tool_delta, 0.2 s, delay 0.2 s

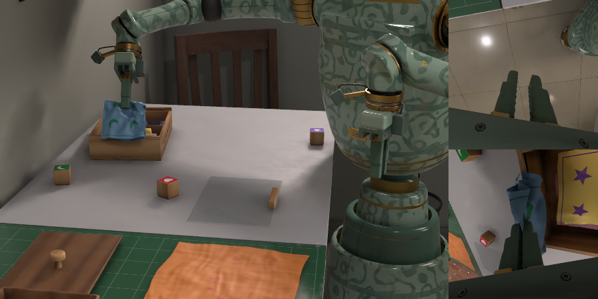R -250 513 1805, -2 85 -53, 3 53 85, 2. L 287 499 1306, -1 100 -1, 52 1 85, 16. Base. Camera 650, 0 33 94, 100 0 0

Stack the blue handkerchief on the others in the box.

R501583508507500500498 L500500500 B500500500
